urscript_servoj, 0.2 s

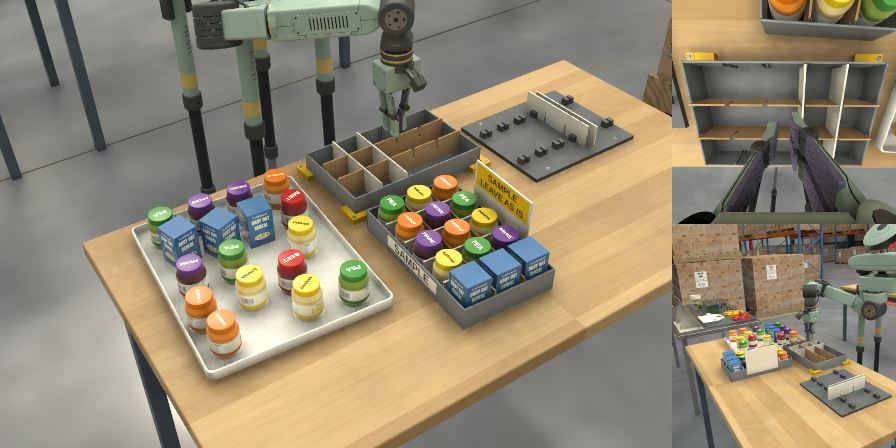R joints 90 105 -75 121 -70 95 52, 578 -174 120, 1 0 -100, -31 -95 0, 14. Torso joints 603. Base. Camera 1416 -1319 1009, -52 58 -63, 77 64 -4
servoj([1.5650, 1.8278, -1.3071, 2.1084, -1.2215, 1.6540, 0.9089])
rq_move(225)
set_torso([0.603])
set_base([0.000, 0.000, 0.0000])

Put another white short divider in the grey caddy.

servoj([1.4230, 1.8642, -1.3301, 2.0780, -1.2055, 1.6267, 1.0177])
rq_move(236)
set_base([0.000, 0.000, -0.0001])
